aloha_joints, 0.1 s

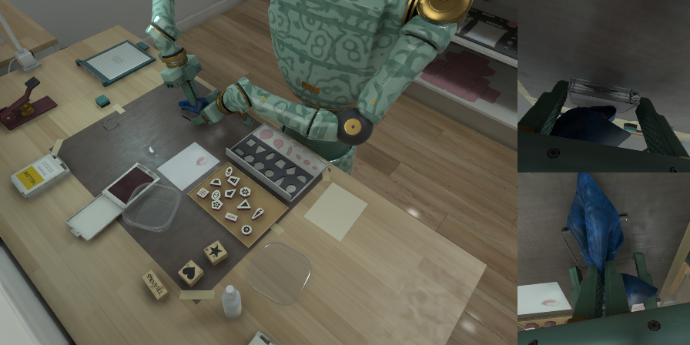R joints 22 71 -31 125 105 -84 -25, 362 -278 59, 1 38 -93, -100 1 -1, 5. L joints 54 -5 -81 83 65 -57 5, 362 -245 24, 0 -72 -69, 100 0 0, 75. Torso joints 271. Base. Camera 920 318 753, -51 -33 -80, -56 83 2
[0.949, -0.080, -1.422, 1.446, 1.142, -0.987, 0.083, 0.68, 0.384, 1.245, -0.534, 2.188, 1.841, -1.475, -0.444, 0.05, 0.271, 0.000, 0.000, 0.000]

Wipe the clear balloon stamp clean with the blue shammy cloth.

[0.946, -0.077, -1.423, 1.454, 1.139, -0.989, 0.089, 0.55, 0.361, 1.215, -0.549, 2.164, 1.791, -1.454, -0.466, 0.00, 0.271, 0.000, 0.000, 0.000]
